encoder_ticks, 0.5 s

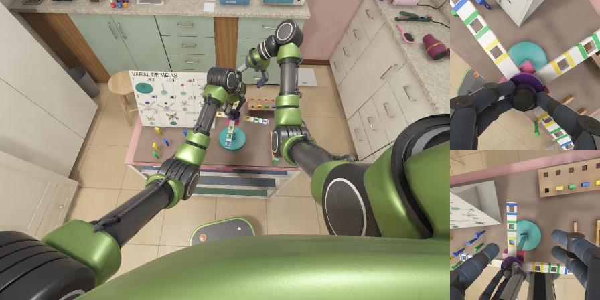R joints 13 36 84 50 -105 114, 675 -254 338, 9 13 -99, -29 -95 -15, 65, tips 0 -42 145, 12 41 147, -12 41 147. L joints -34 35 75 18 -75 152, 593 -168 261, 0 2 -100, 45 -89 -1, 25, tips 0 22 145, 12 -21 146, -12 -21 147. Torso joints 750. Base. Camera 96 -16 934, 43 -9 -90, -22 -98 0
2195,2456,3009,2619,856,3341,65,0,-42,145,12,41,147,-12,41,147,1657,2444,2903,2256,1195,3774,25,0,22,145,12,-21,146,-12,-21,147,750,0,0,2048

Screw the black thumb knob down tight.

2196,2455,3011,2620,855,3342,66,0,-42,145,12,41,147,-12,41,147,1678,2474,2850,2390,1120,3545,31,0,25,145,12,-24,147,-12,-24,147,750,0,0,2048
